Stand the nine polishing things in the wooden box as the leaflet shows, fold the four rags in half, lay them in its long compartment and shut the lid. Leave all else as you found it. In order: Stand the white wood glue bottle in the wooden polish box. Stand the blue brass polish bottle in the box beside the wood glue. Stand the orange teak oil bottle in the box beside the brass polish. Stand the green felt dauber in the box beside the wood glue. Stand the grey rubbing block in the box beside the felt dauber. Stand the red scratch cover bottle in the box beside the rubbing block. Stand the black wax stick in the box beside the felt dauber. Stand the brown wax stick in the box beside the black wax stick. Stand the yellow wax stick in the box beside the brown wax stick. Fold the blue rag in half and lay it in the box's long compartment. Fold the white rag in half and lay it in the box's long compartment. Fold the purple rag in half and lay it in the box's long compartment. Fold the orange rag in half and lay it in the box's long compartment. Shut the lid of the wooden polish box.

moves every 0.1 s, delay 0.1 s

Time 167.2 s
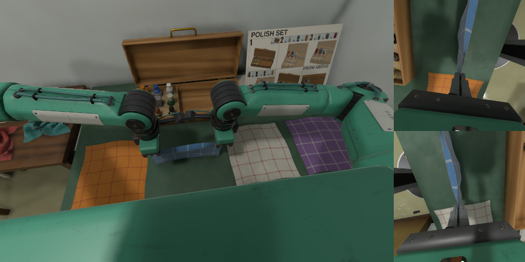C558 R518623319500600500487500599003e609583329 L469623312500600500513500401002e376559308 E492558

R500493500 L500493499
hold
hold
hold
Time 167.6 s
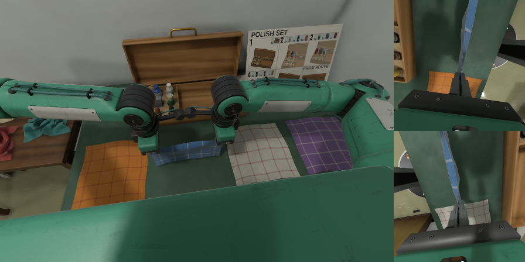C558 R518621319500600500486500599003e609582329 L469621312500600499514499401002e376558308 E492558

hold
hold
hold
R500500499
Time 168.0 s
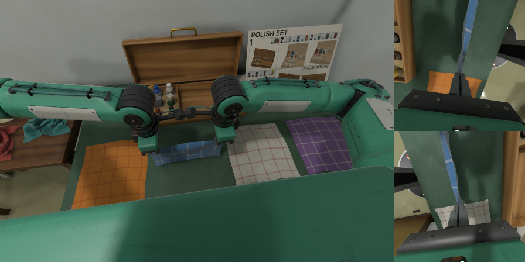C558 R518621319500600500486500599003e609582329 L469621312500600499514499401002e376558308 E492558

hold
hold
hold
hold
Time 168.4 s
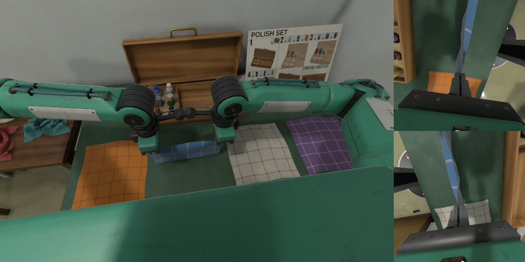C558 R518621319500600500486500599003e609582329 L469621312500600499514499401002e376558308 E492558

hold
hold
hold
hold
